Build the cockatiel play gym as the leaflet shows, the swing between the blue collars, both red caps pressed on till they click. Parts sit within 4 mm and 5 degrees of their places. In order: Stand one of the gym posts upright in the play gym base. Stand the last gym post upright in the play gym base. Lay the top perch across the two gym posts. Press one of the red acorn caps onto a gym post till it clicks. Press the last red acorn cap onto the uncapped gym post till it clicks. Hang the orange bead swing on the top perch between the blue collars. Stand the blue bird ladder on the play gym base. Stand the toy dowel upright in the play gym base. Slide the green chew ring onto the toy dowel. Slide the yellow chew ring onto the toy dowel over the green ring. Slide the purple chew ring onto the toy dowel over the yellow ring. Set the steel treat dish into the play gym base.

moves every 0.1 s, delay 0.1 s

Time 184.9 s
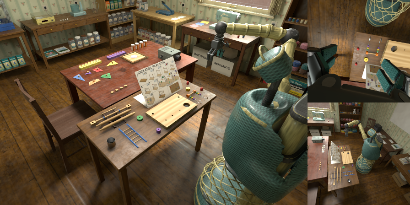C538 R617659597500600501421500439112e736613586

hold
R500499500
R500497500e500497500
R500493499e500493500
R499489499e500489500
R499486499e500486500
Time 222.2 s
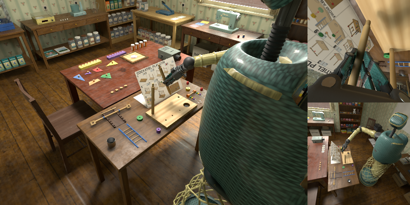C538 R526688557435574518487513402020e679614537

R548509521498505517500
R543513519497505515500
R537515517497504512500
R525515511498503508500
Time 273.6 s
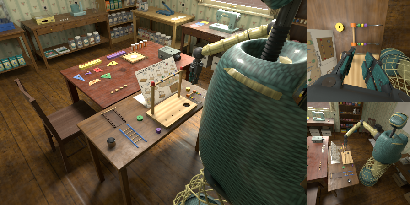C538 R578698575495600499549501413030e680584537

R505541527502484497500e474509513
R503541522501486498500e472510513
R500533513501490499500
R499524506502494499500
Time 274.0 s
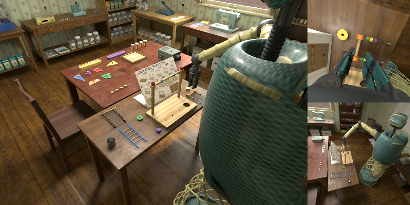C538 R580716586499600499567500426030e669587543

R498514501502497500500
R498507499501499500500
R499503499
R499501500
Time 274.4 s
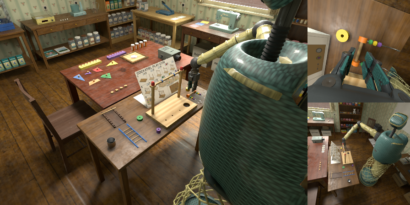C538 R580722587500600500570500429030e664588545

hold
hold
R500499499
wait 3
R501510499
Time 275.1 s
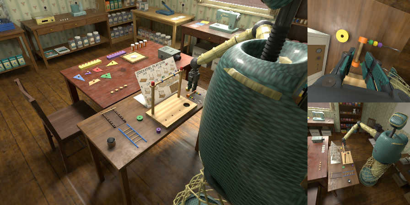C538 R580722587500600500570500429030e663588545

R502520499
R501525499
R500524500500499500500
R501518499e494510503
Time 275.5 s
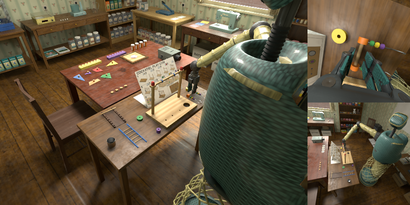C538 R580729587500600500570500429030e660591546

R500510499
R501505499
R499502500
hold
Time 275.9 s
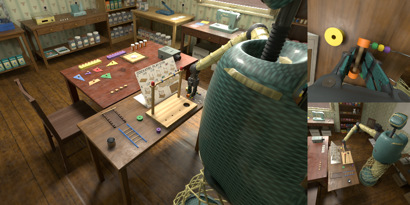C538 R581735587500600500571500430030e657594547

R499500499
hold
hold
R500499500500500500470
hold
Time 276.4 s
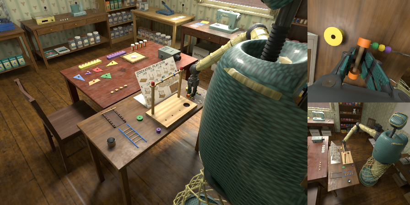C538 R581736587500600500571500430030e657594547

hold
hold
hold
hold
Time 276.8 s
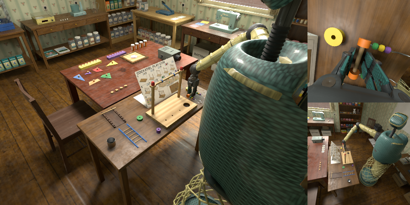C538 R581736587500600500571500430022e657594547

hold
hold
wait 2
R500490499500502500500
R500480500499505501500
